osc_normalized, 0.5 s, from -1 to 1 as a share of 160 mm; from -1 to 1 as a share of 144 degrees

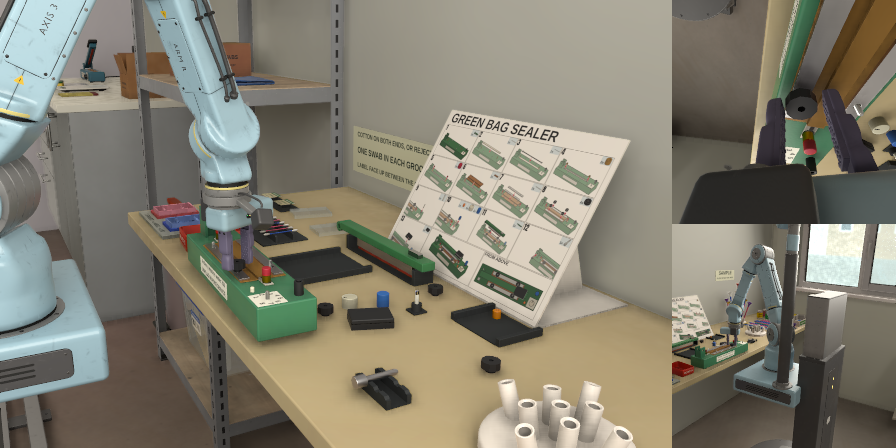R 376 -57 82, 0 -1 -100, 90 43 0, 30. Base. Camera 79 -977 417, 44 85 -28, 89 -46 0

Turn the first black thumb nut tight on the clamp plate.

[0.054, -0.032, 0.001, 0.002, 0.001, 0.316, 1.00, 0.000, 0.000, 0.000]
